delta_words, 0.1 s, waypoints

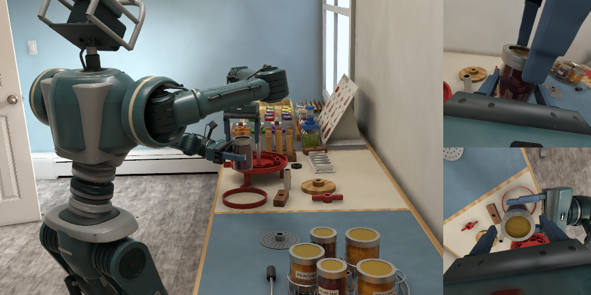R 45 473 1706, 0 100 0, -94 0 34, 90. L 52 529 1704, 90 9 -42, -42 0 -91, 65. Base. Camera 699, -1 28 96, 100 5 0

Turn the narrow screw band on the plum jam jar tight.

R left 1 up 1 tipaway 0 close 29 L up 1 near 1 tipaway 0 close 10 B500500500
